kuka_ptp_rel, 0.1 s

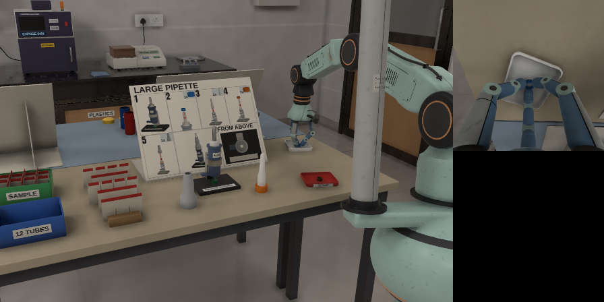R joints -15 61 46 -3 63 -67, 636 181 21, 1 0 -100, 12 99 0, 13, tips 0 -14 146, 14 8 146, -12 7 146. Torso joints 220. Base. Camera -902 531 555, 94 -5 -35, -5 -100 1

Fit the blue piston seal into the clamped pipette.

PTP_REL {A1 -0.06, A2 -0.83, A3 0.98, A4 -0.02, A5 -0.14, A6 0.08}
GRIP(0.1)
